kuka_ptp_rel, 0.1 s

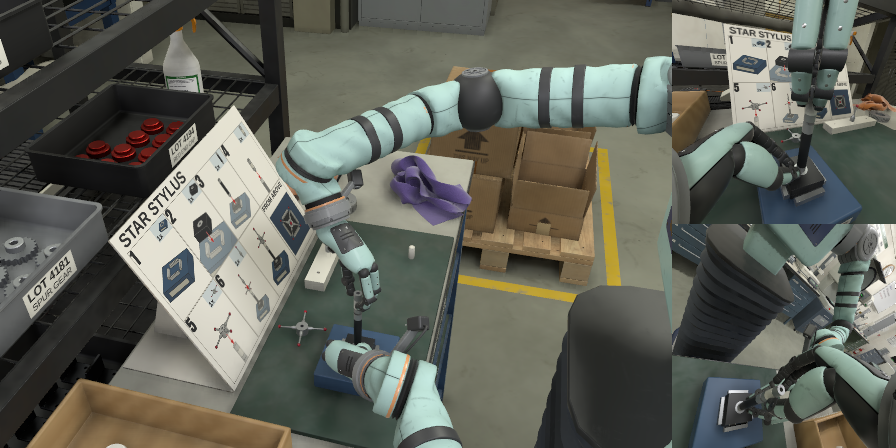R joints 78 26 -69 64 150 -104 -58, 457 -12 1022, 0 1 -100, -76 65 0, 18, tips 13 24 104, 20 54 105, 6 54 105. L joints 33 37 -54 104 32 -42 101, 455 6 927, 1 -74 -67, -100 -1 0, 0, tips 15 -32 104, 14 -46 105, 5 -37 61. Torso joints 341. Base. Camera 284 649 1649, 24 -77 -59, -96 -28 -2

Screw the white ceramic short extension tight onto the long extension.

R: PTP_REL {A1 0.62, A2 -2.55, A3 0.77, A4 -3.65, A5 2.15, A6 -6.75, A7 -1.86}
R: GRIP(9.1)
R: SET_thumb({thumb_x 0.0, thumb_y 1.0, thumb_z 0.0})
R: SET_index({index_x 0.0, index_y -1.2, index_z 0.0})
R: SET_middle({middle_x 0.0, middle_y -1.2, middle_z 0.0})
L: PTP_REL {A1 0.03, A2 0.00, A3 0.03, A4 0.09, A5 0.03, A6 -0.12, A7 0.05}
